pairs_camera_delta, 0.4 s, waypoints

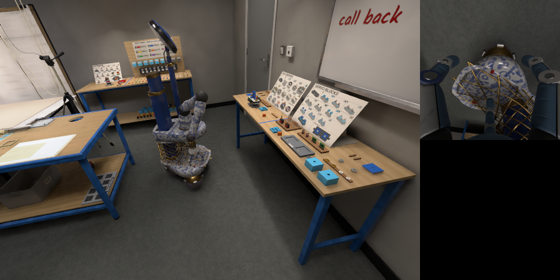R -128 173 1579, 10 77 63, -99 0 15, 122, tips 0 -68 147, 60 35 147, -60 34 147. Base. Camera 1392, -9 -84 -53

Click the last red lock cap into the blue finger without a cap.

position x=-3 y=+5 z=+8 rotation rx=-0.1 ry=+2.2 rz=+1.8 grip=-26 thumb thumb_x=+0 thumb_y=+9 thumb_z=+0 index index_x=-14 index_y=-8 index_z=+0 middle middle_x=+14 middle_y=-8 middle_z=+0 | base forward=+0 left=+0 turn_left=+0.0
